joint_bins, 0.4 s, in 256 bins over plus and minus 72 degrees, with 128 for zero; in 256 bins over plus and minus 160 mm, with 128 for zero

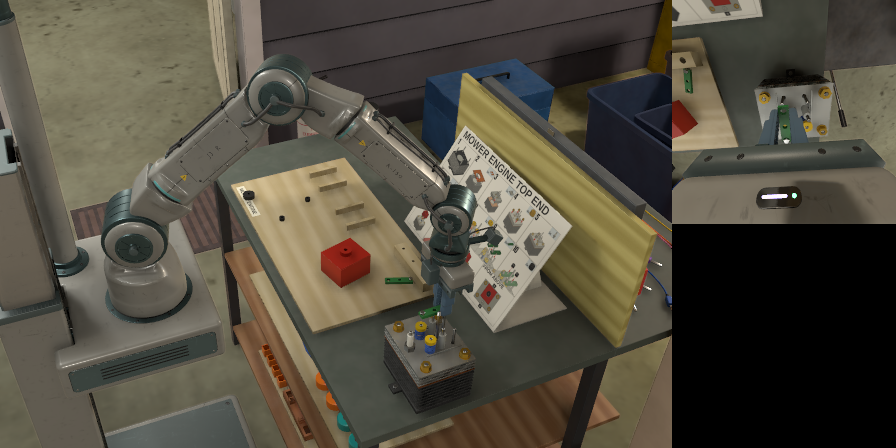R joints 15 40 -18 91 15 51 -40, 560 -256 884, 0 0 -100, 2 -100 0, 14. Torso joints 479. Base. Camera -26 -1170 1926, 29 73 -62, 93 -38 0

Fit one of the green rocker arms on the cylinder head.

129 131 129 129 129 124 127 22 128 128 128 128
